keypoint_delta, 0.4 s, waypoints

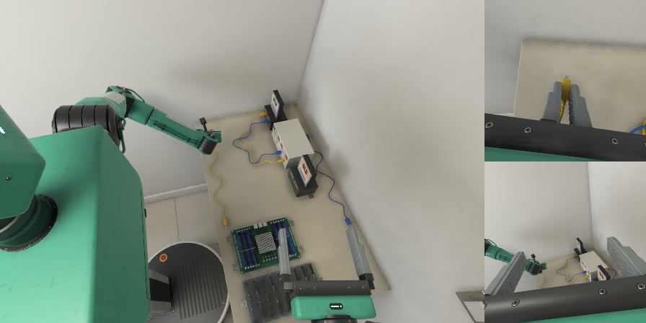R 132 424 106, -1 7 100, 100 -1 1, 110. L -157 970 762, -5 62 78, 100 -2 7, 11. Base. Camera 1019, 0 85 52, 100 0 0

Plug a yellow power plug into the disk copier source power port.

R500500499500500501500500501 L545473502572499478596499497 B500500500
